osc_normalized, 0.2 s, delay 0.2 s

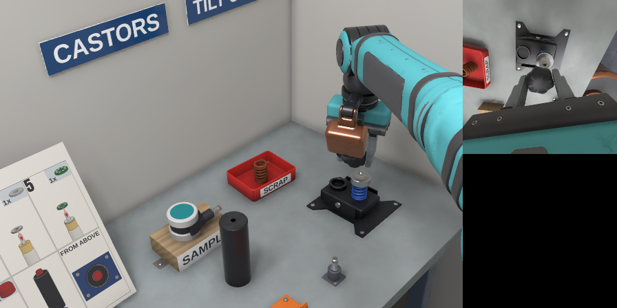R 553 -537 135, 1 1 -100, -97 -23 -1, 45. Camera 183 245 722, 55 -62 -56, -78 -63 -7

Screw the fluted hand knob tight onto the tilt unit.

[-0.002, -0.006, -0.009, 0.003, -0.001, 0.022, 0.29]
